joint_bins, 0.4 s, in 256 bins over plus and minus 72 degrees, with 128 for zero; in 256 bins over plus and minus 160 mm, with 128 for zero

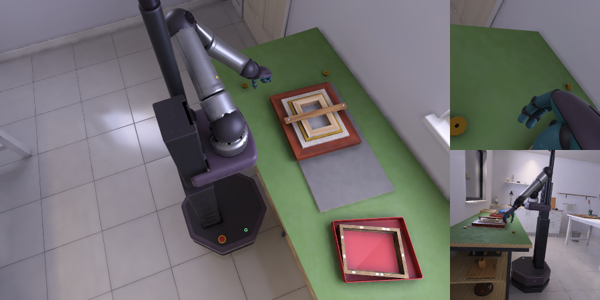R joints -98 59 -48 121 -35 -18 87, 345 339 906, 1 -2 -100, 90 44 0, 40, tips 15 19 124, 24 74 126, 7 75 125, -10 40 65, -21 39 59. Torso joints 783. Base. Camera -83 -459 1989, 12 43 -90, 94 -35 -4

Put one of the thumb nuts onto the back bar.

128 138 129 119 120 100 108 107 128 128 128 128 128 128 128 128 128 128 128 128 128 128 128 128 128 128 128
